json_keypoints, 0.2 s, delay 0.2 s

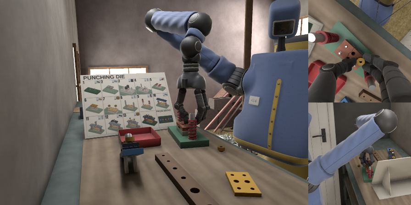R 555 -4 93, 0 0 -100, -39 92 0, 15, tips 0 -19 177, 15 18 179, -15 18 178. Camera 1019 638 281, -43 -89 -15, -90 44 -3
{"arm": {"points": [554.7, -4.8, 213.1, 561.7, -20.5, 93.0, 548.2, 11.9, 93.1], "thumb": [0.0, -19.4, 177.0], "index": [15.2, 18.1, 178.8], "middle": [-15.2, 18.3, 178.4]}}

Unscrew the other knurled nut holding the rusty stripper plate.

{"arm": {"points": [557.0, -3.9, 212.3, 564.8, -9.0, 92.2, 548.2, 2.5, 92.4], "thumb": [0.0, 0.7, 166.9], "index": [15.2, 1.6, 171.4], "middle": [-15.2, 3.7, 171.8]}}
